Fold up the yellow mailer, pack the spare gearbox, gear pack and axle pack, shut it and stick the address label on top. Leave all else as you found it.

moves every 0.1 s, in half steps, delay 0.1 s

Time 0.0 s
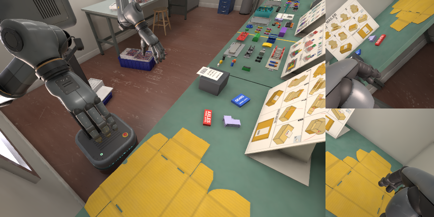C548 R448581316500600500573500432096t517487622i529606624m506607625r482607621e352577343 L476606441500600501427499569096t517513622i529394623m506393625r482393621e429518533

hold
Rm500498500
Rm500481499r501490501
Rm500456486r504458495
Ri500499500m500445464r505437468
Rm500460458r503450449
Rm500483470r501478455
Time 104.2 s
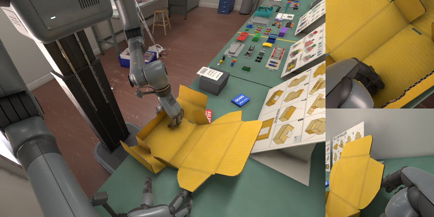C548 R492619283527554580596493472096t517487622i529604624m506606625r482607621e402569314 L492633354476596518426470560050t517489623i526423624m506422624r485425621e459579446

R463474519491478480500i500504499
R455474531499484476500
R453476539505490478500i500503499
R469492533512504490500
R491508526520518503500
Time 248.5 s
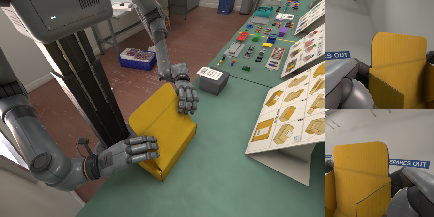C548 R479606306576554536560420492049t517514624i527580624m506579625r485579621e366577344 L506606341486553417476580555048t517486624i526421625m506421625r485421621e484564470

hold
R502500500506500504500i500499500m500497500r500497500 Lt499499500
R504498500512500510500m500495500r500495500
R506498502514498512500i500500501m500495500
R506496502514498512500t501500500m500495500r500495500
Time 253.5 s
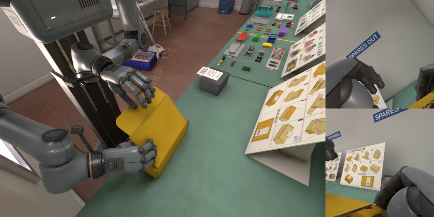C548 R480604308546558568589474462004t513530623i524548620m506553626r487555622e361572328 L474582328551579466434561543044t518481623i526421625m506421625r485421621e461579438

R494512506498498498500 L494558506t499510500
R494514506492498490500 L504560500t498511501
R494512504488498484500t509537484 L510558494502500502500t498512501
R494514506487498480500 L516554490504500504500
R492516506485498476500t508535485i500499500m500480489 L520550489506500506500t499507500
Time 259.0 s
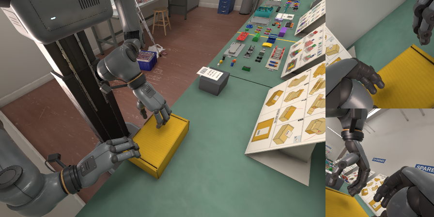C548 R465606304559568544564428525026t517526624i525567624m506568625r486568621e357570327 L483610337499600501417498556047t517486624i526422625m506421624r485421621e460579437

L577510550479502471500
L585512552479502471500
L589510554479502473500e532470587
L588508558483504478500e532464581
L584504564485506482500e524460577
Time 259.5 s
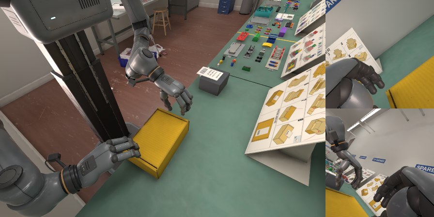C548 R465605304559568544564428525026t517526624i525567624m506568625r486568621e357570327 L506613351524595481423531555047t517486624i526421625m506421624r485421621e468574462

L580502570486506484500e518456575
L574498578490506486500e512452572
L564496584492506490500e502446570
L553492592494506494500e494440572
L545488597496506494500e484438570
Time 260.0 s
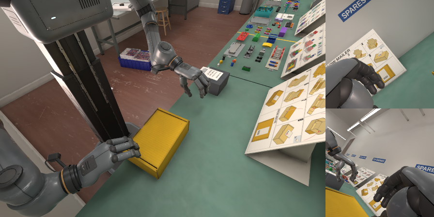C548 R465605304559568544564428525026t517526624i525567624m506568625r486568621e357570327 L528612375534589469431546556047t517486624i526421625m506421624r485421621e472557487

L535484599496506496500e470442563
L529484601498508498500e450450555
L520486589500506498500e437468538
L510488566500504498500e426496514
L506490554500504498500
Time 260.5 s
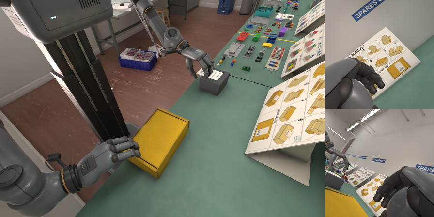C548 R465605304559568544564428525026t517526624i525567624m506568625r486568621e357570327 L534608399534587465436549560047t517486624i526421625m506421624r485421621e457547499

L506492558502502500500
L504488580504504500500
L503482596502506500500
L503480604502506500500
L505480602502506500500
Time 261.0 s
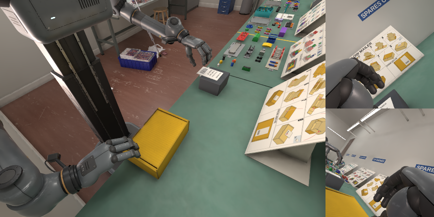C548 R465605304559568544564428525026t517526624i525567624m506568625r486568621e357570327 L535604419533588466438547563047t517486624i526421625m506421624r485421621e434553491

L504488564
L501496520500502500500
L500500498
hold
hold
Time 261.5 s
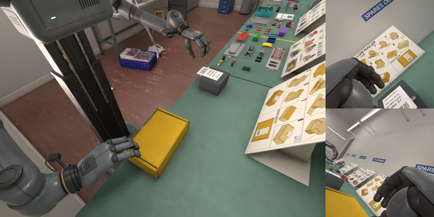C548 R465606304559568544564428525026t517526624i525567624m506568625r486568621e357570327 L536602430532588465440547565047t517486624i526421625m506421624r485421621e429551492

hold
R500498502 L500500502
R498498504
L498500500
hold
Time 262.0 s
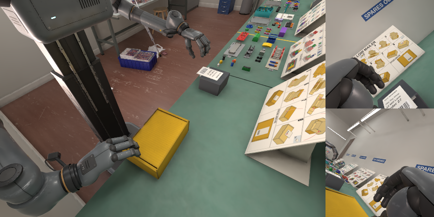C548 R465605304559568544565428525026t517526624i525567624m506568625r486568621e356570327 L536602431532588465440547565047t517486624i526421625m506421624r485421621e429551492

hold
hold
Re508508510
Re521518529
R500498500e531524541
Re537526545
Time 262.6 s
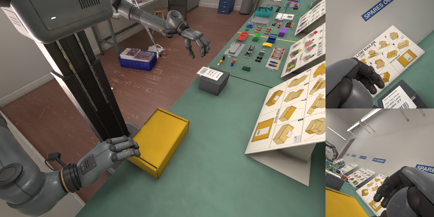C548 R465605304559568544564428525026t517526624i525567624m506568625r486568621e360573332 L536602430532588465440547565047t517486624i526421625m506421624r485421621e429550492

Re541524543
Re533516531
hold
hold
R500500500
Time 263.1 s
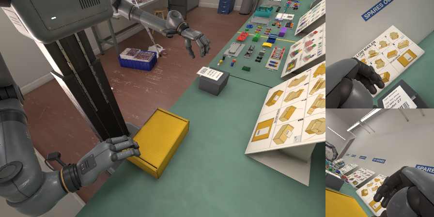C548 R465605304559568544565428525026t517526624i525567624m506568625r486568621e367576339 L536602431532588465440547565047t517486624i526421625m506421624r485421621e429551492

hold
hold
R508498498490492508500 L496518508490500492500t500495500i500505500m500505500r500505500
R514496496478484517500 L490536514481500481500
R516494494473482519500 L488542512477500477500t500495500i500505500m500505500r500505500
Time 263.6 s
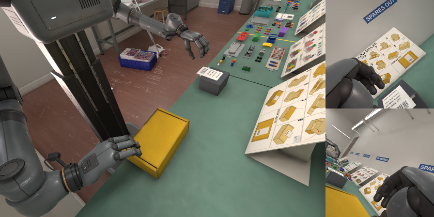C548 R466605304554573543566432531026t517526624i525567624m506568625r486568621e367576337 L535605432535585460443553562043t517483624i526424625m506424624r485424621e427553488

R516496496475482519500 L488540510477500477500t500499500i500501500m500501500r500503500e484540432
R518496499475482519500 L492542510477500479500t500493499i500503500m500502500r500502500e501528454
R520496499475482519500 L496544506477500479500t500499500i500502500e515528464
R520494499475482519500 L504542498477500477500t500495499i500503500e529530469
R518496497475482519500 L514538486477500479500t501489498i499507499m500504499e541530475
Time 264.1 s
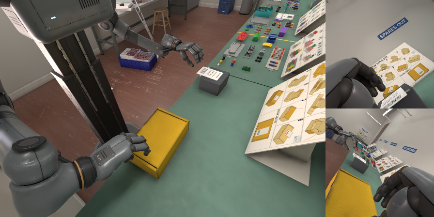C548 R470605303532590531569456557026t517526624i525567624m506568625r486568621e370573325 L533615433552563443457577547033t517478623i526429624m506428624r485428621e423565470

R516498496475482519500 L521528477482498484500t500501500i500499500m500501500e544524483
R516496498475482519500 L527520471486498488500m500499500e542518491
R518496499473482519500 L527512471492500492500m500498501e538512499
R518498499473482519500 L525506473496500496500e530508503
R516496498475482519500 L514502484
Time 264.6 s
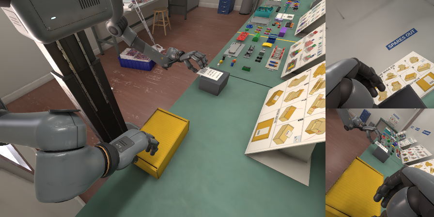C548 R474604301510599511563485576026t517526624i525567624m506568625r486568621e377570313 L540620426560547435468588535033t517478623i526428624m506428625r485428621e434571466

R514498498477484519500 L504500494
R508498498486490512500
hold
R500500500
hold
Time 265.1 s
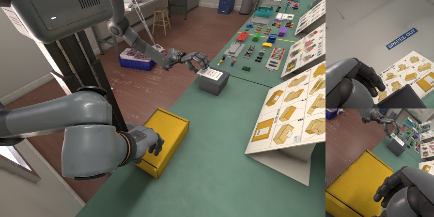C548 R477604301498600498556502583026t517526624i525567624m506568625r486568621e384566307 L541621424560547435468588534033t517478623i526428624m506428625r485428621e436572466

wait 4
R500500500
hold
hold
Lt500495500i500504500m500506500r500505500
hold
Lt500495500i500504500m500506499r500505500
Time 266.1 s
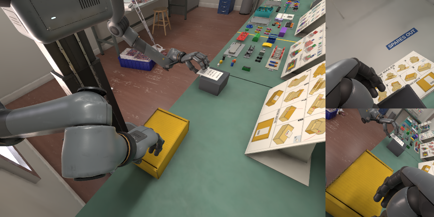C548 R477604301499600498556502583026t517526624i525567624m506568625r486568621e384566307 L541621424560547435468588534029t517476623i526430624m506431625r485430621e436572466

Lt500496500i500504500m500506499r500505500
Li500504500m500505500r500505500
Lt500497500i500504500m500504500r500505500
Lt500497500i500504500m500504500r500505500
Lt500496500i500504500m500505500r500505500
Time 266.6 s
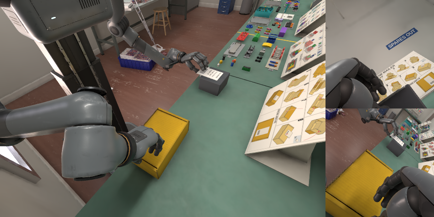C548 R477604301499600498556502583026t517526624i525567624m506568625r486568621e384566307 L541621424560547435468588534016t517471623i525436625m506439624r486438621e436572466

Lt500496500i500504500r500505500
Lt500496500i500505500m500505500r500506500
Lt500496500i500505500m500505500r500506500
Lt500496500i500505500m500500499r500505500
Lt500496500i500505500m500499500
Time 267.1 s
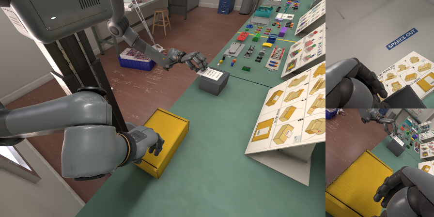C548 R477604301499600498556502583026t517526624i525567624m506568625r486568621e384566307 L541620424560547435468588534004t517465623i524443625m506445625r487446621e436572466

Lt500496500i500505500r500501499
Lt500497499i500502499m500502500r500503499
Lt501491497i500505498m500504499
Lt501486495i499508496m500505498r500504498
Lt502486495i499509496r500504498
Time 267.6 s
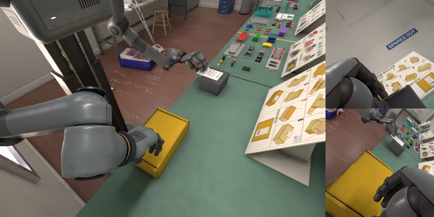C548 R477604301499600498556502583026t517526624i525567624m506568625r486568621e384566307 L541620424560547435468588534000t517462623i524445625m506445625r487447622e436572466

Li499510496m500506498
hold
Le506494514
L502502500e511484538
Le519478553
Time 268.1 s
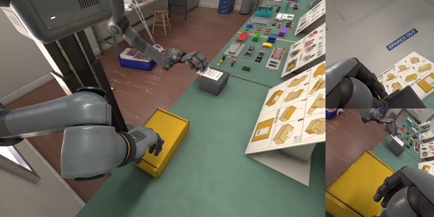C548 R477604301499600498556502583026t517526624i525567624m506568625r486568621e384566307 L541620424560546435468589534000t517460623i524446624m506446625r487448621e436571468

R502500502 Lm500504498e522476555
Le527474553
Le531472551
L500504498e537470547
L500504498500502502500e541468545
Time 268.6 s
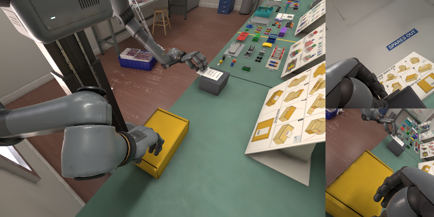C548 R477604301499600498556502583026t517526624i525567624m506568625r486568621e384566307 L541620425560546435468589534000t517460623i524446624m506446624r487448621e444563484

Le547468541
Le549466537
Le553464533
L500504496e557464530
Le561464524
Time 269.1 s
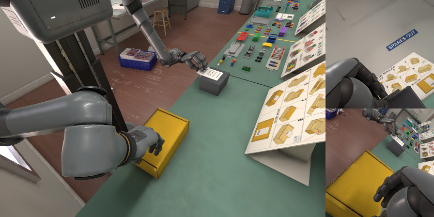C548 R477604301499600498556502583026t517526624i525567624m506568625r486568621e384566307 L541620425560546435469589534000t517460623i524446624m506446624r487448621e455555492

L500504496e566464518
Le568464510
L500504494e568466504
Le566468498
L498496496e556468498
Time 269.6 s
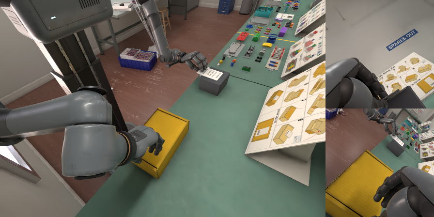C548 R477604301499600498556502583026t517526624i525567624m506568625r486568621e384566307 L541620425560546435469589534000t517460623i524447624m506446624r487448621e472545497

L496478500e530464509
L492460502e511458518
L488444506
L486432506
L484426496
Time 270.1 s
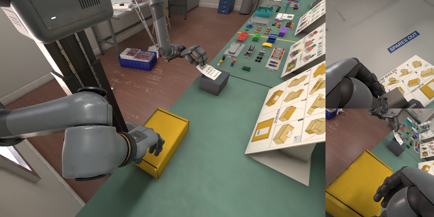C548 R477604301499600498556502583026t517526624i525567624m506568625r486568621e384566307 L540610426560547435468588535000t517459622i524447624m506446624r487451620e480534500

L477436469498498500500
L464460437498496500500m500505498
L454478415500496498500e492520498
L453488409500496498500e488538494
L451490407500496500500e480552489
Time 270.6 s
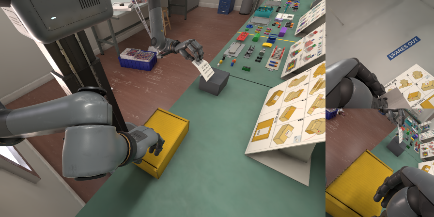C548 R477604301499600498556502583026t517526624i525567624m506568625r486568621e384566307 L531598411562547437467588534000t517459622i524447624m506447625r487451620e479526503

L451492409500496500500e476558485
L453492409500496500500e477564479
L453494409500496502500e475568473
L451494409500496500500e473570465
L449496409500498500500e473570457
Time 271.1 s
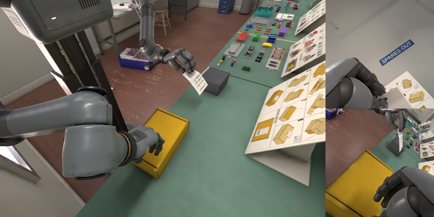C548 R477604301499600498556502583026t517526624i525567624m506568625r486568621e384567307 L518596386565547440465588532000t517459622i524447624m506447625r487451620e473543498

L446498410e473568453
L446500412500500500500e473564447
L446500412e474562441
L444500412e472556437
L442502414500500502500e472552433
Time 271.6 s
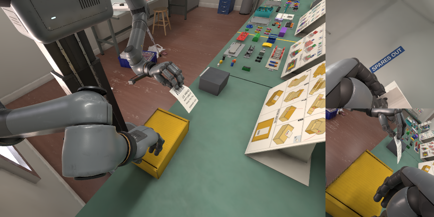C548 R477604301499600498556502583026t517526624i525567624m506568625r486568621e384566307 L503596360566547441465588531000t517459622i524447624m506447625r487451620e465562484

L442502412e472548429
L444502414e474542425
L442502414e472536423
L446510416e474530419
L450526417e480526415
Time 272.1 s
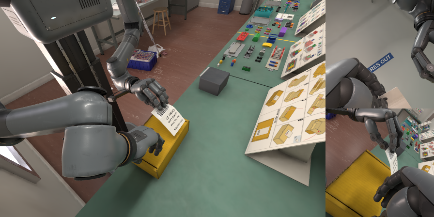C548 R477604301499600498556502583026t517526624i525567624m506568625r486568621e384566307 L487596336566547441465588531000t517459622i524447624m506447625r487451620e457575463

L464532433
L483518468
hold
hold
hold
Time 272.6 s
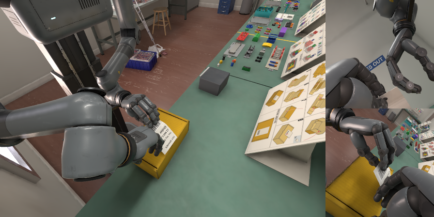C548 R477604301499600499556502583026t517526624i525567624m506568625r486568621e384566307 L481601325566547441465588531000t517459622i524447624m506447625r487451620e453579449

L500500500
L496506500
L488516508
L482524513
L482530513
